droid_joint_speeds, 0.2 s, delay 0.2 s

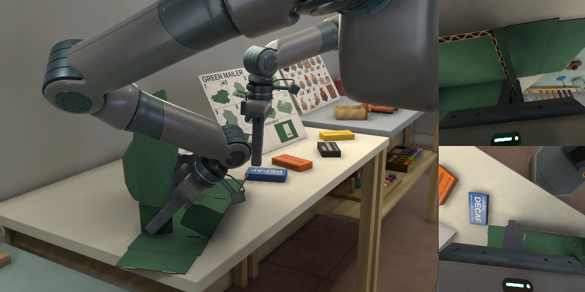R joints 74 37 -100 110 69 -75 45, 533 -157 868, 4 2 -100, -53 85 0, 0. L joints 69 23 -124 115 25 -98 144, 525 187 799, 57 36 -74, -53 85 0, 2. Torso joints 803. Base. Camera -336 817 1278, 69 -67 -27, -70 -72 -2

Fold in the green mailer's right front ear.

[-0.18, -0.08, 0.04, -0.13, -0.67, 0.51, 0.18, 1.00, 0.00, 0.00, 0.00, 0.01, 0.00, -0.01, 0.00, 1.00, -0.003, 0.000, 0.000, 0.00]
